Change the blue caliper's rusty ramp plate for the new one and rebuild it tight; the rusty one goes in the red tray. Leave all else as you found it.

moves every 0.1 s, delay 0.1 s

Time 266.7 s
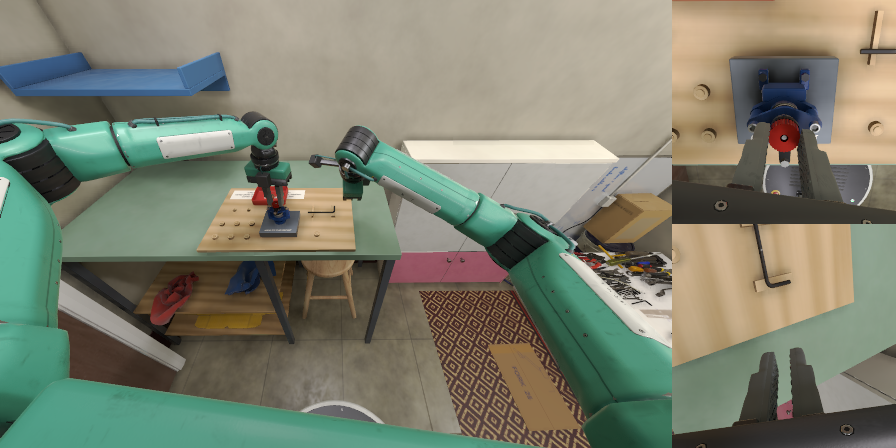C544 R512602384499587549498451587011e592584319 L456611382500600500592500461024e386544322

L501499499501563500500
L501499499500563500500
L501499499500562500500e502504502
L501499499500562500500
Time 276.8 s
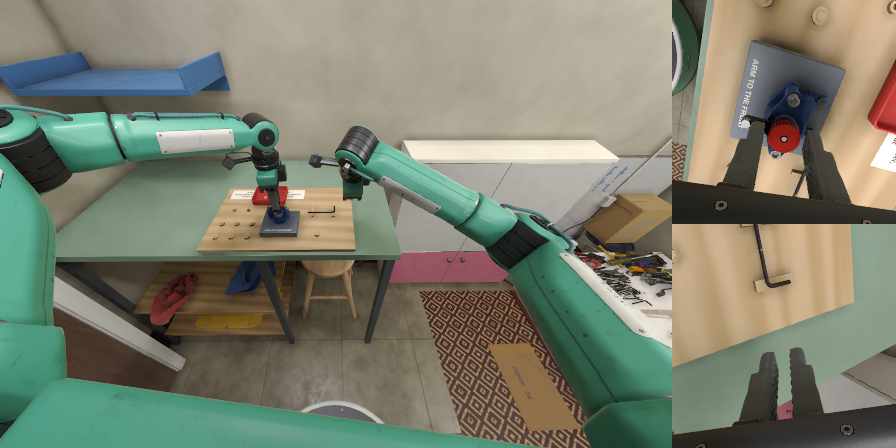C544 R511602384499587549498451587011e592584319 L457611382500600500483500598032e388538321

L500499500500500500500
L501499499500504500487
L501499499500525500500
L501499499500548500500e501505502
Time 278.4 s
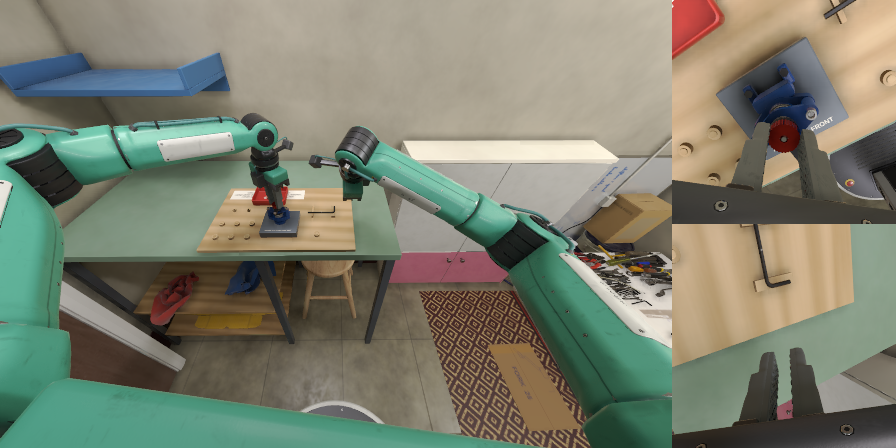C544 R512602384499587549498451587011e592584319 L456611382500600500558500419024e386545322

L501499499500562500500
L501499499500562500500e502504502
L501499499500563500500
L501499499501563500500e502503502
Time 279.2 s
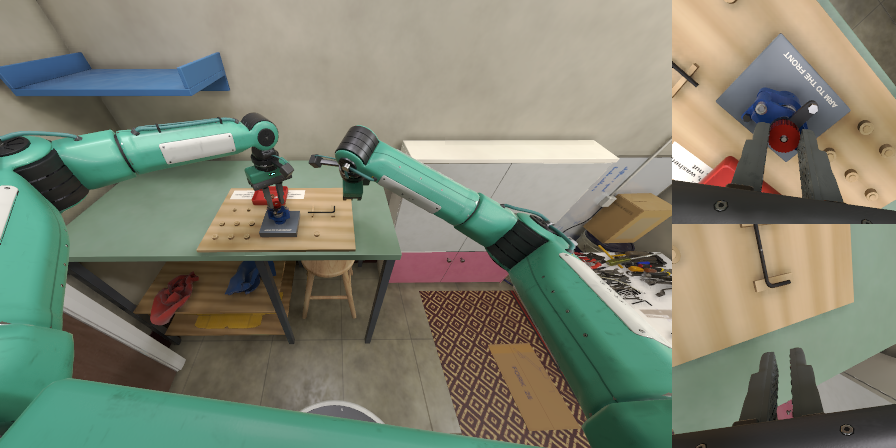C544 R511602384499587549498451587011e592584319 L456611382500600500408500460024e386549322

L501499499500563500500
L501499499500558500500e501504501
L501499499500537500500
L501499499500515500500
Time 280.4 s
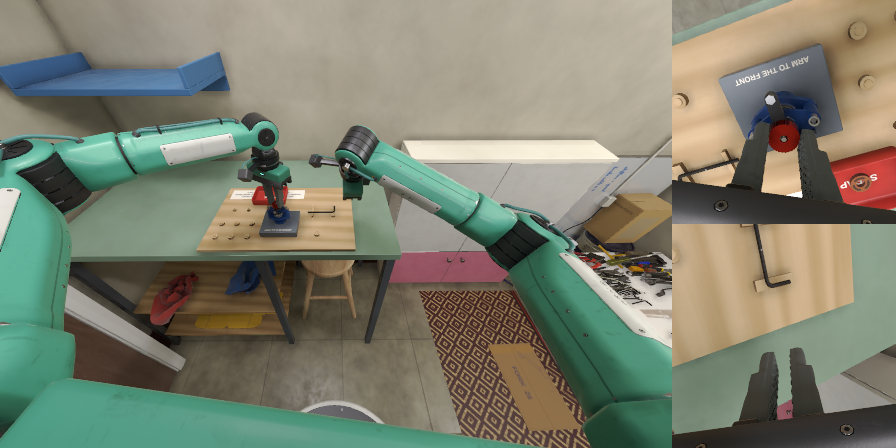C544 R511602384499587549498451587011e592584319 L456611382500600500412500547024e386550322

L501500499501450499508e500499500
L501500499500438500500
L501498499500437500500e504496502
L501498498500438500500
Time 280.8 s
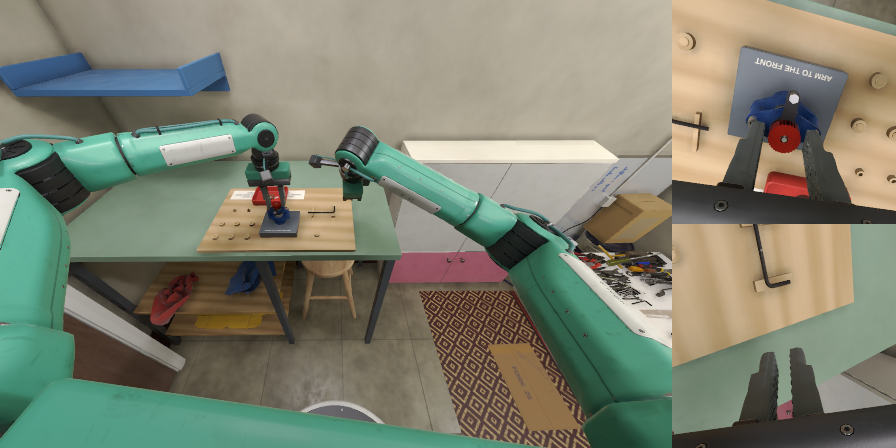C544 R511602384499587549498451587011e592584319 L456612382500600500404500470032e386549322

L500498498500438500500e501496500
L500498499500437500500
L501498499500437500500
L501499499500438500500e504497502
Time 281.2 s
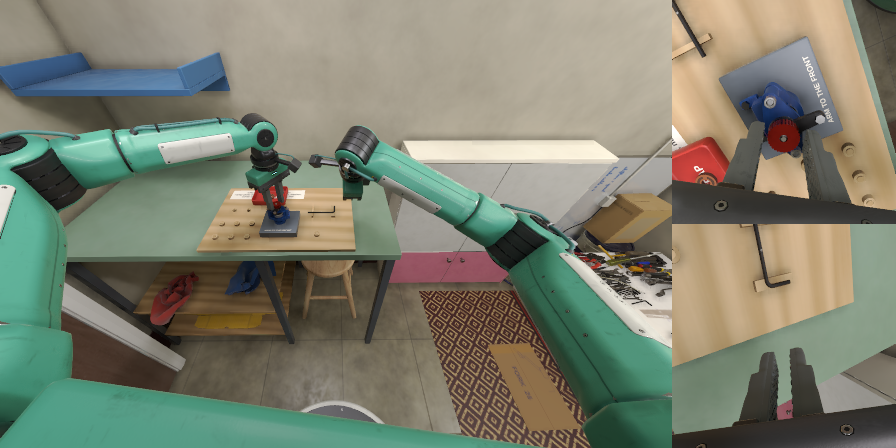C544 R511602384499587549498451587011e592584319 L456612382500600500464500407032e385548322

L501499499500438500500
L501498499500437500500e504495502
L501499499500437500500
L501499499500438500500e504496502
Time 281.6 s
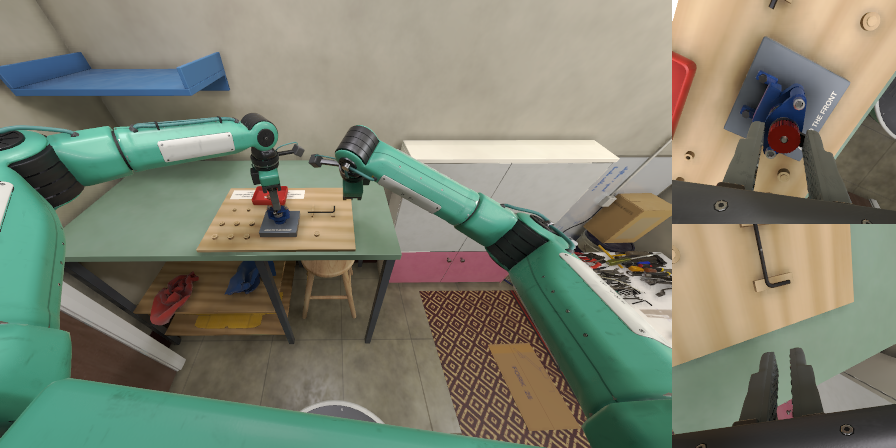C544 R511602384499587549498451587011e592584319 L456612382500600500550500414032e386546322

L501499498500438500500
L501498499500438500500e503495501
L501499499500437500500
L501499499500437500500e503496501
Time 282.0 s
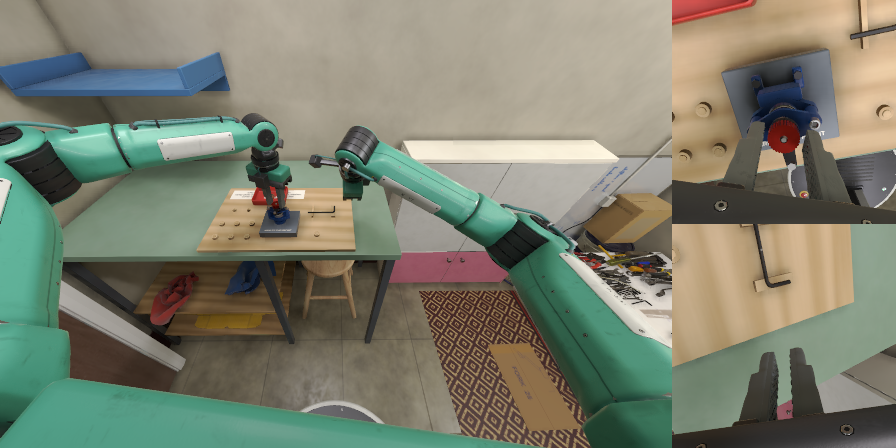C544 R511602384499587549498451587011e592584319 L456612382500600500599500485032e386544322

L500499498500437500500
L501498499500438500500e504494501
L501499499500438500500
L501499499500438500500
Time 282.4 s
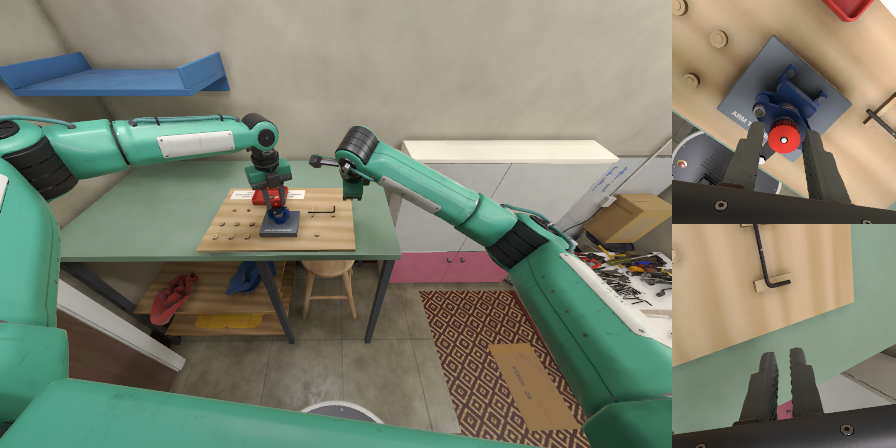C544 R511602384499587549498451587011e592584319 L456611382500600500574500568032e387541322

L501499499500437500500e503496501
L500499499501437500500
L501498498501441500500e503493500
L501499498500463500500
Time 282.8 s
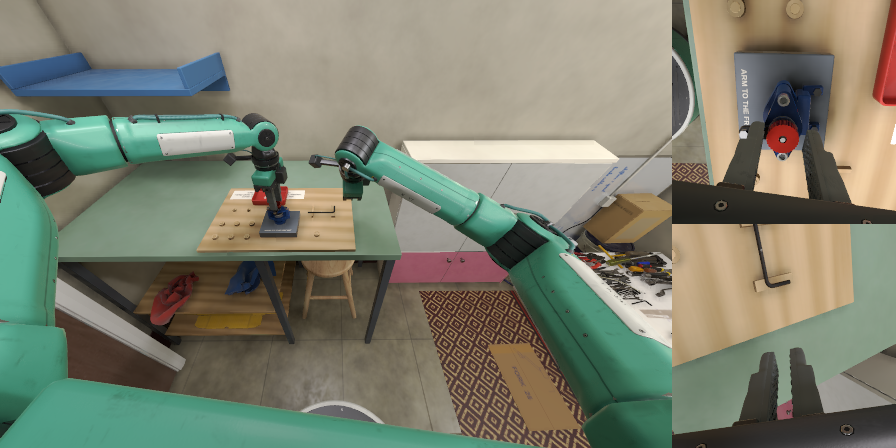C544 R511602384499587549498451587011e592584319 L456612382500600500494500600032e387539321

L501498499500485500500
hold
hold
L501499499500524500468
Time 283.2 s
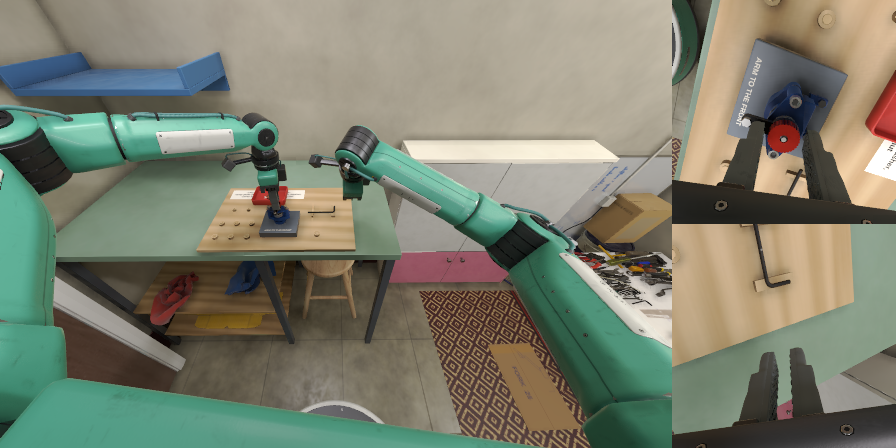C544 R511602384499587549498451587011e592584319 L456611382500600500481500598032e388538321

L501499499500546500500e501505502
L500499499500557500500
L500498499500558500500
L500498499500558500500e501506502
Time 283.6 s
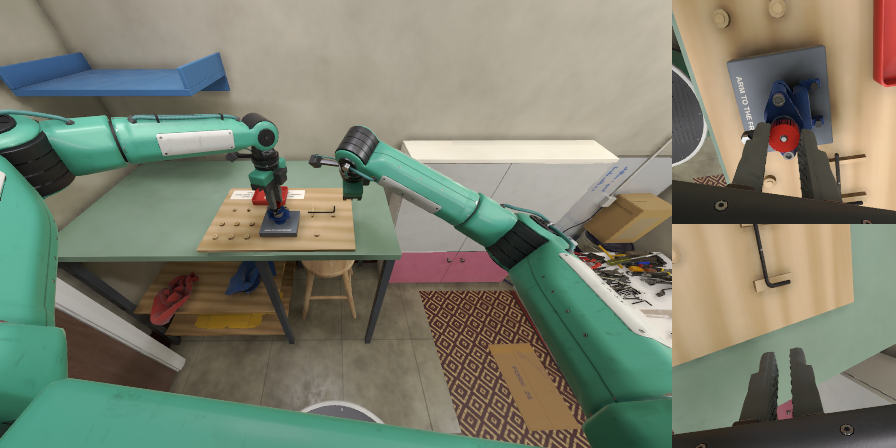C544 R511602384499587549498451587011e592584319 L456611382500600500552500586024e387541321

L500498499500557500500
L501498499501557500500
L501498499501558500500e501505502
L501498499500558500500
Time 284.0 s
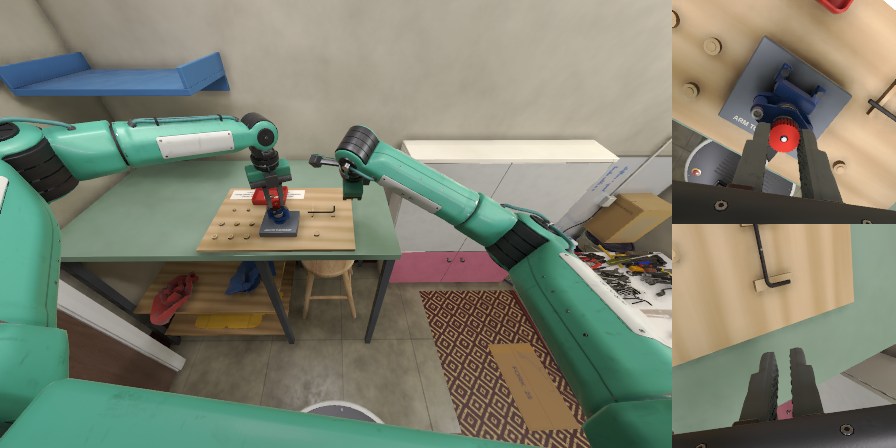C544 R511602384499587549498451587011e592584319 L456611382500600500598500520024e386543321

L501498499500558500500e502504502
L501498499500558500500
L501498499500557500500e502504502
L501498499501557500500
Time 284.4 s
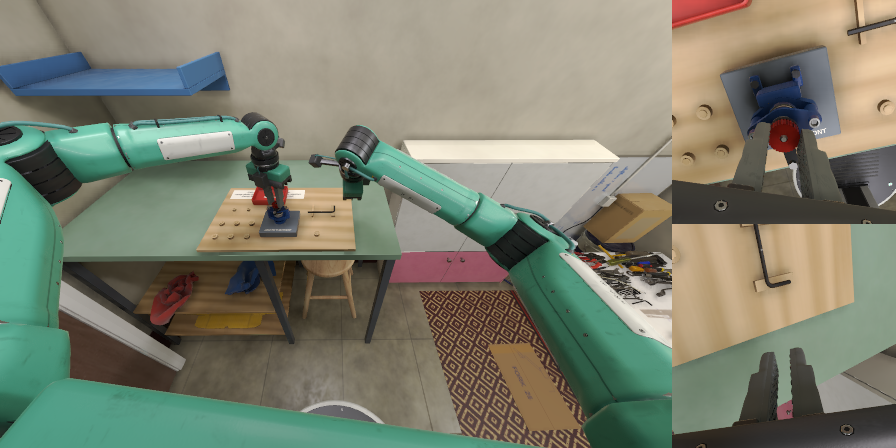C544 R512602384499587549498451587011e592584319 L456611382500600500581500441024e386545322

L501498499501558500500e501505502
L501498499500558500500
L501498499500558500500e502504502
L501499499500558500500
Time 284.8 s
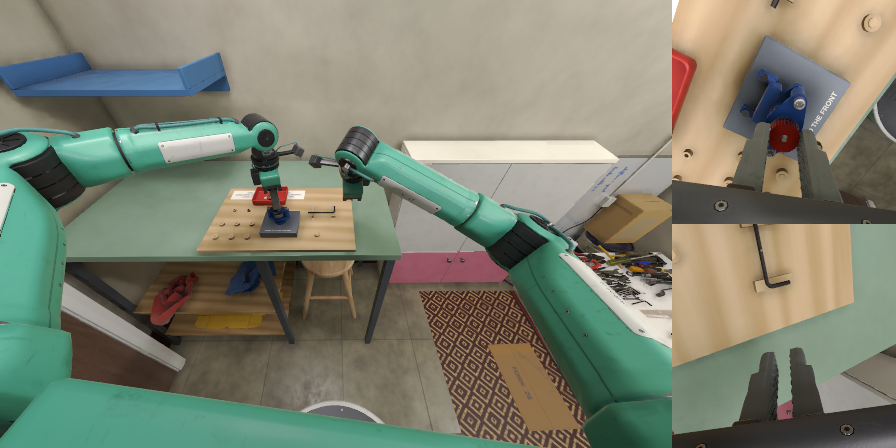C544 R512602384499587549498451587011e592584319 L456612382500600500511500401024e386547322

L501499499500558500500e501503501
L501499499500557500500
L501499499500557500500
L501499499500558500500e501503501
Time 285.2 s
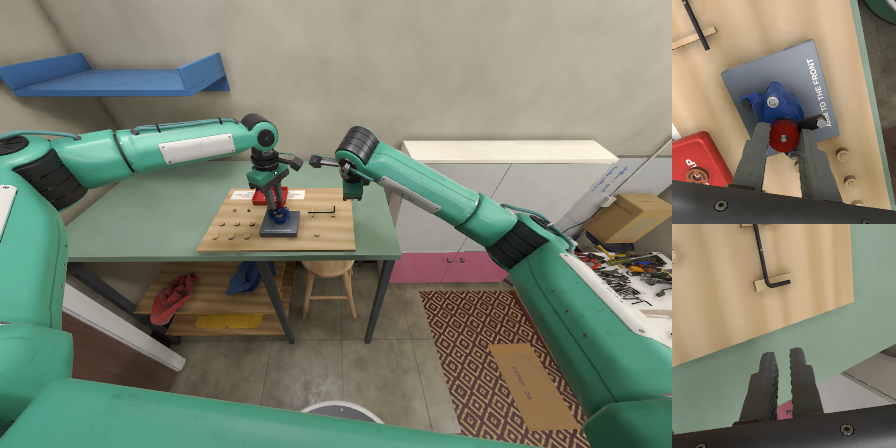C544 R512602384499587549498451587011e592584319 L456612382500600500435500424024e386549322

L501499499500554500500
L501499499501536500500
hold
L501499499500504500500
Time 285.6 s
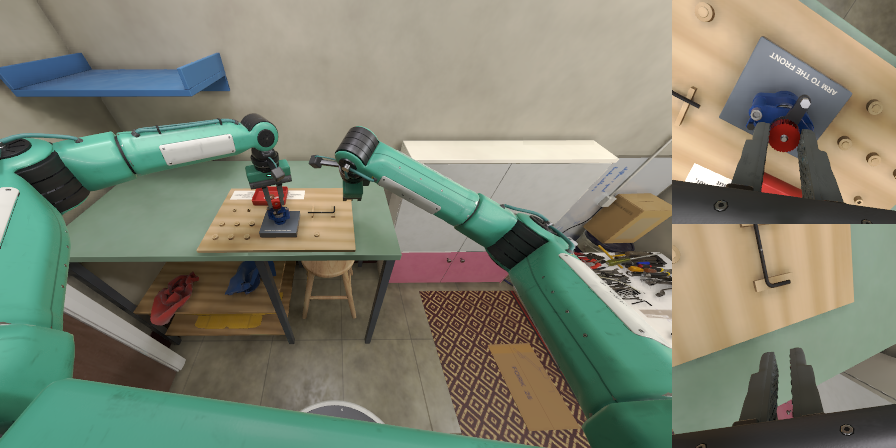C544 R511602384499587549498451587011e592584319 L456612382500600500406500466024e385549322

hold
hold
L501499498500501500510
hold
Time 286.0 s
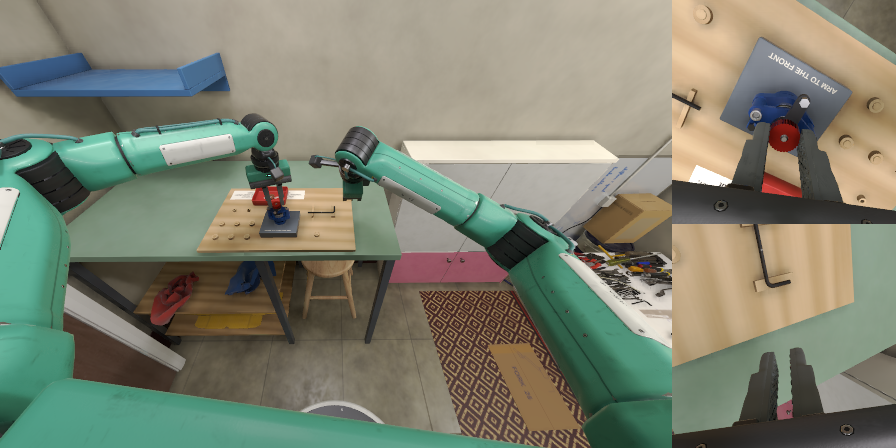C544 R511602384499587549498451587011e592584319 L456612382500600500406500466024e385549322

hold
hold
L501497499
L501491499
L500482499501498500500
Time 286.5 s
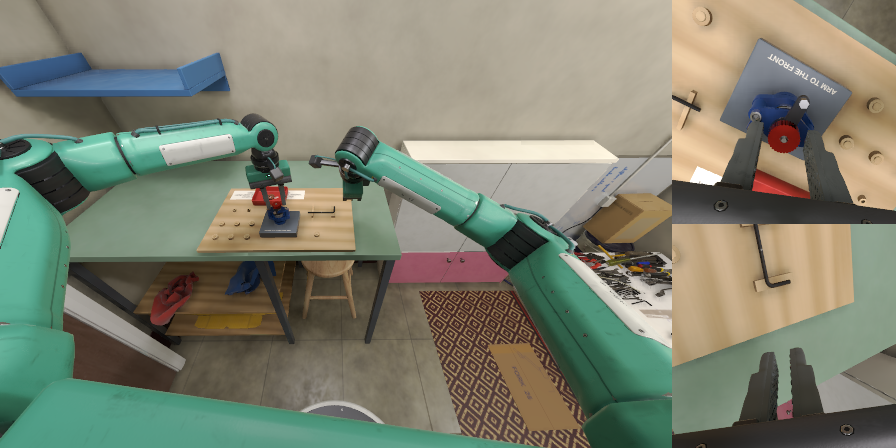C544 R511602384499587549498451587011e592584319 L456611382500600500406500467034e385549322

L498473498501491500500
L493466496500483500500e499483496
L481467493500477500500
L468471490500474500500
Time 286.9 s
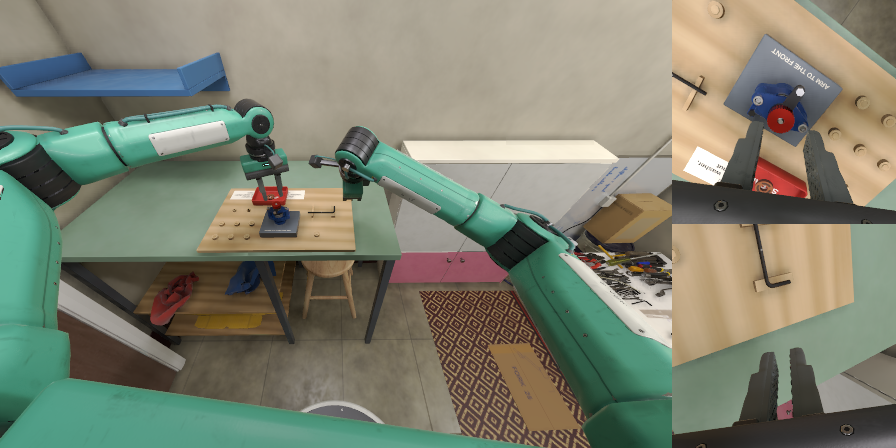C544 R511602384499587549498451587011e592584319 L454600381500600500412501452034e382543319

L460477487500473500500
L459480487499474500500
L464483489499477500500
L470486490500480501500
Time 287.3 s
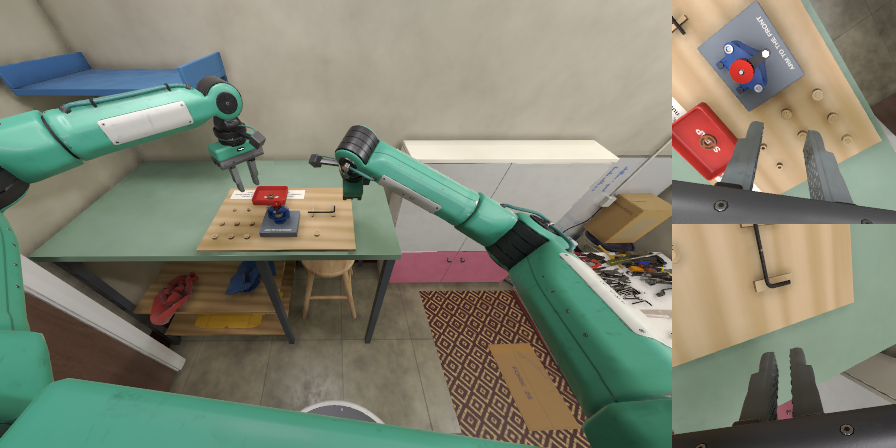C544 R512602384499587549498451587011e592584319 L438591377501600500437501423034e372541309

L478489492500485501500e489496488
L485492494500490500500
L493495497
hold
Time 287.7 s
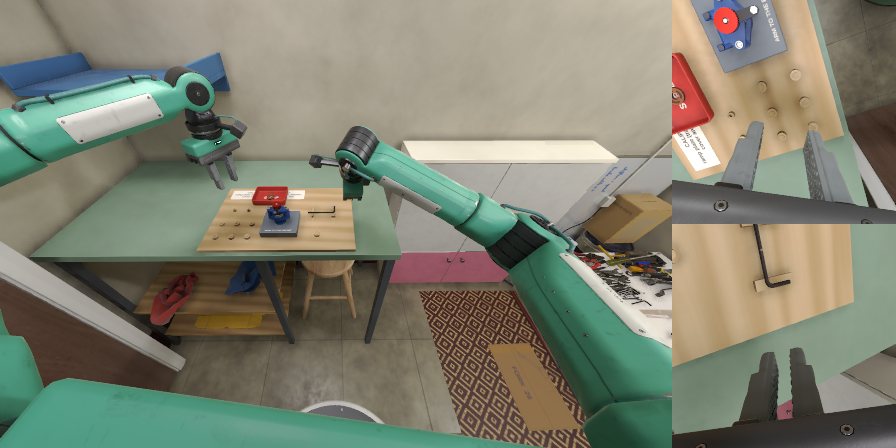C544 R512602384499587549498451587011e592584319 L429587375501600500453501412034e367541305

L502499499500500501500
L502499499
hold
hold
